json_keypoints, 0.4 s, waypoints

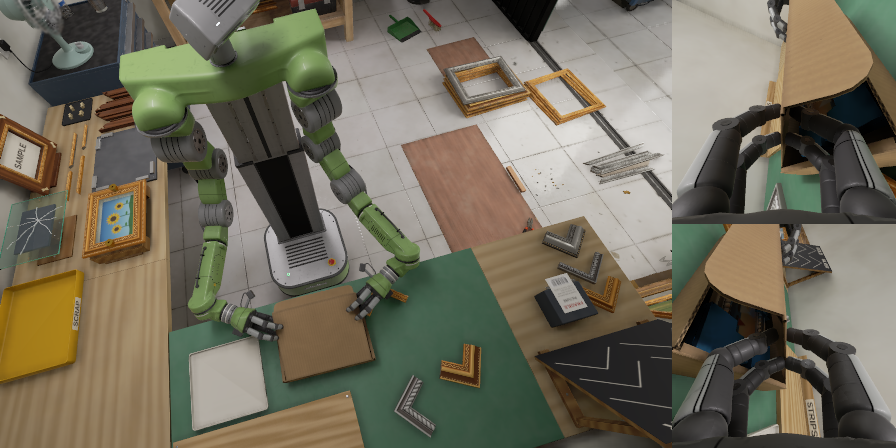R 584 -96 113, 54 82 -17, 35 -5 93, 4, tips 18 -12 144, 18 8 143, -18 7 141, -18 -6 142. L 593 145 113, 47 -87 -16, -36 -2 -93, 4, tips 18 12 144, 18 -8 143, -18 -8 143, -18 8 143. Base. Camera 805 116 1162, -45 5 -89, 26 96 -8
{"right": {"points": [518.9, -194.2, 132.6, 580.0, -94.9, 101.5, 588.6, -96.1, 124.2], "thumb": [18.2, -12.1, 144.2], "index": [18.4, 8.2, 143.1], "middle": [-18.4, 6.9, 141.3], "ring": [-18.4, -5.7, 141.7]}, "left": {"points": [536.6, 249.3, 132.3, 589.0, 145.1, 101.8, 597.6, 145.6, 124.0], "thumb": [18.3, 11.7, 144.4], "index": [18.4, -8.0, 143.3], "middle": [-18.4, -8.4, 142.9], "ring": [-18.4, 7.8, 143.0]}, "base": [0.0, 0.0, 0.000]}

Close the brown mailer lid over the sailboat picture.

{"right": {"points": [518.5, -193.1, 131.2, 580.3, -94.0, 102.1, 587.5, -95.0, 120.8], "thumb": [18.2, -1.9, 139.7], "index": [18.4, -1.4, 139.6], "middle": [-18.4, -10.4, 132.9], "ring": [-18.4, 9.9, 133.2]}, "left": {"points": [537.3, 248.6, 131.3, 590.0, 144.2, 102.4, 597.3, 144.6, 121.4], "thumb": [18.3, 2.1, 140.3], "index": [18.4, 2.6, 138.7], "middle": [-18.4, 7.9, 135.3], "ring": [-18.4, -8.8, 134.4]}, "base": [0.1, 0.0, 0.000]}
